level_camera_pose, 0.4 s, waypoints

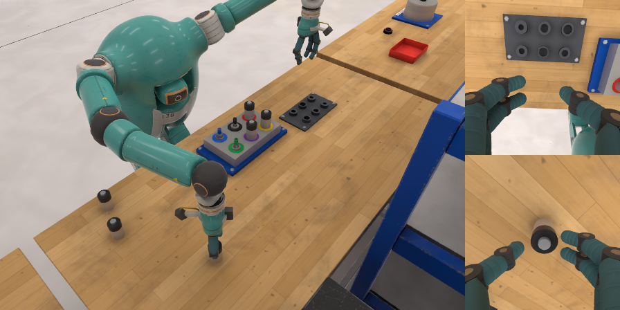R -56 765 482, -1 100 0, -3 0 100, 43, tips 0 -31 145, 12 30 147, -12 30 147. L 242 628 1138, 0 100 1, -69 0 -73, 40, tips 0 29 145, 12 -28 147, -12 -27 146. Base. Camera 1700, -1 70 72, 100 2 0
R486691371499600500497500600043t500500500i500500500m500500500 L561657535500600501431500427040t500500500i500500500m500500500 B500500500

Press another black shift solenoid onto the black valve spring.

R486696371499600501497499600039t500501501i500498500m500498500
